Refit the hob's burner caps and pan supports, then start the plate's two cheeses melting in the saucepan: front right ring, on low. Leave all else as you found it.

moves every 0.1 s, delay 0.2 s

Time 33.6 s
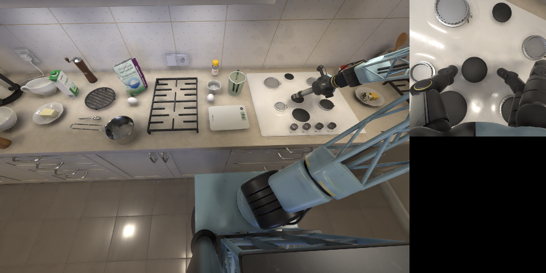C560 R645664416485586549592495538089t500443676i530621660m500555678r470624657e621528302

hold
R499501500i500503497m500499500
R499508500500500501500
R500516500
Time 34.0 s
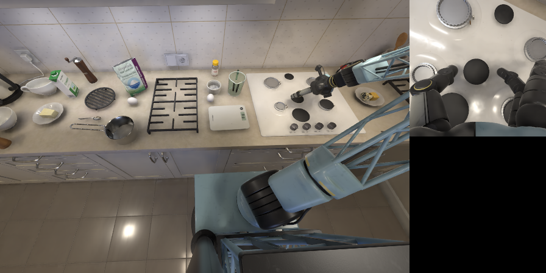C560 R644664417484586549592495538089t500443676i530621660m500555678r470624657e621528302

R501520500i500503497
R500518500
R499513499i500503497
R499508499i500503497
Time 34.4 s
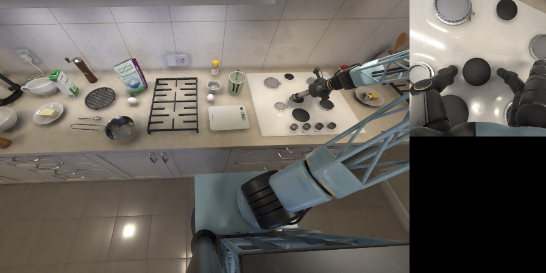C560 R644669417484586549592496538088t500443676i530620661m500554678r470624657e625531303

R500504500i500503497
Rt500501500i500506495
hold
Ri500508493
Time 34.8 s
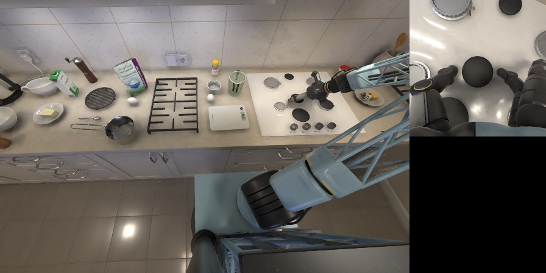C560 R644672417483586549592497538088t500443676i530618663m500554678r470624657e627533304

R500502500501500499500t500502500i500503497m500499500
Rt500505500m500495500
hold
Rt500506500m500495500
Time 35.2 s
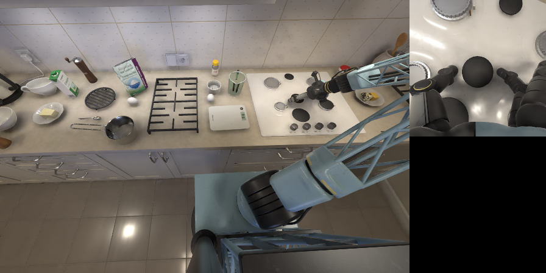C560 R644673417482585549592497538087t500443676i530625657m500554678r470624657e627533304

Rm500495500
Rm500495500
Rt500506501m500495500
Rm500495500
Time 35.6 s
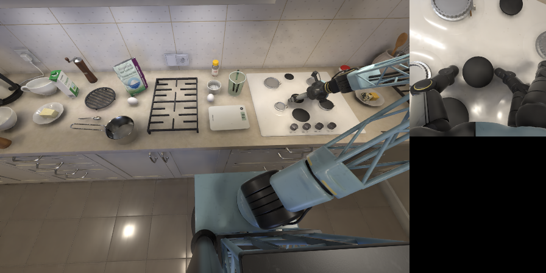C560 R644673417482585549592497538079t500446675i530624657m500548678r470624657e627534304

Rm500495500
Rt500505500m500495500
Rt500505500m500495500
Rm500495500
